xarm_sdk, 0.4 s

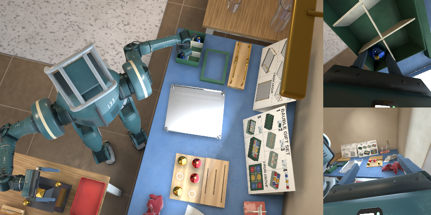R 310 -301 406, 48 88 -7, 88 -48 6, 110. L -157 577 54, 0 0 -100, 100 7 0, 54. Base. Camera 623 63 1802, -29 14 -95, 44 90 0
right.set_servo_cartesian([310.4, -300.6, 406.4, 140.1, -84.8, 101.3])
right.set_gripper_position(850)
left.set_servo_cartesian([-156.7, 576.6, 54.4, -179.8, -0.2, 93.8])
left.set_gripper_position(414)
base.move(0.0, 0.0, 0.0)

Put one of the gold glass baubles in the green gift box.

right.set_servo_cartesian([310.2, -300.4, 406.3, 140.2, -84.8, 101.3])
left.set_servo_cartesian([-156.5, 576.6, 74.3, -179.7, -0.3, 93.8])
base.move(-0.1, 0.1, 0.0)
